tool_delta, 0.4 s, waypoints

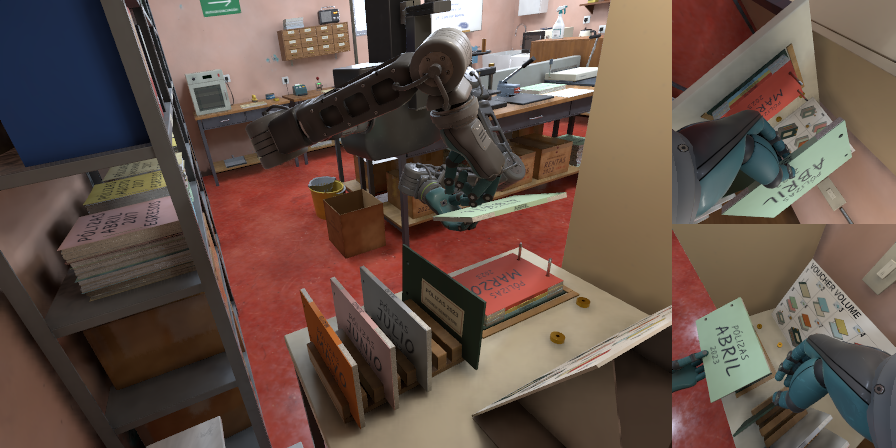R 180 259 581, -25 88 40, 79 42 -45, 15, tips 15 32 125, 24 62 126, 6 61 125, -10 40 64. L 272 378 741, 35 -42 -84, -23 -91 36, 3, tips 16 -34 124, 20 -53 125, 4 -51 125, -12 -51 120. Base. Camera 569, -6 45 89, 99 12 0

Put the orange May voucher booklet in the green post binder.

R392454542480482449499t500500500i501499500m500500500r500500502 L507473492536498498497t504465482i499520489m501510495r500502500 B500500500
